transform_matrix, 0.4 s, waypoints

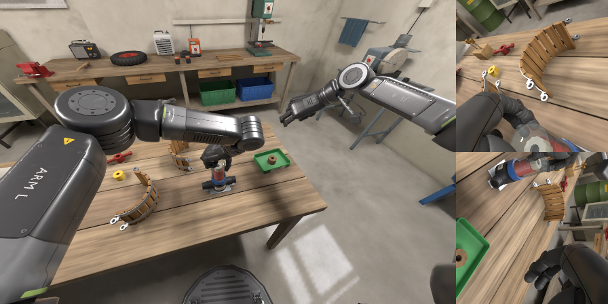R 592 -307 238, 54 -8 -84, -9 98 -15, 50, tips 15 14 124, 24 79 125, 6 79 125, -10 40 66, -22 39 60. L 464 -1 142, 0 0 -100, -45 -89 0, 51, tips 15 -14 125, 23 -80 126, 6 -79 125, -10 -40 66, -22 -39 60. Base. Head -4 42. Camera 105 -9 583, 70 -6 -72, -8 -100 0
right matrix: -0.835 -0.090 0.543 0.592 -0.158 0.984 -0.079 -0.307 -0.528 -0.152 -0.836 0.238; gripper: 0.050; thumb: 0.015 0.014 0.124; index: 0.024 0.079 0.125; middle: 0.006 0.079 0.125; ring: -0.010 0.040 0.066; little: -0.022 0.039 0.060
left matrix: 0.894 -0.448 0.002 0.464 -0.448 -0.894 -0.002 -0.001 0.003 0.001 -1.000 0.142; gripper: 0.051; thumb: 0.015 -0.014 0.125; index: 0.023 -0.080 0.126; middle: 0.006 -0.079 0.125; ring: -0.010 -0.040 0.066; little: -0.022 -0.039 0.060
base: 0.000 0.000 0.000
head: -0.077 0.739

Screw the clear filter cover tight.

right matrix: -0.834 -0.090 0.544 0.592 -0.159 0.984 -0.080 -0.307 -0.528 -0.153 -0.835 0.238; little: -0.021 0.039 0.059
left matrix: 0.285 -0.958 0.000 0.464 -0.958 -0.285 0.002 0.000 -0.002 -0.001 -1.000 0.142; gripper: 0.033; thumb: 0.017 -0.044 0.117; index: 0.022 -0.064 0.123; middle: 0.006 -0.066 0.121; ring: -0.010 -0.040 0.062; little: -0.020 -0.039 0.056
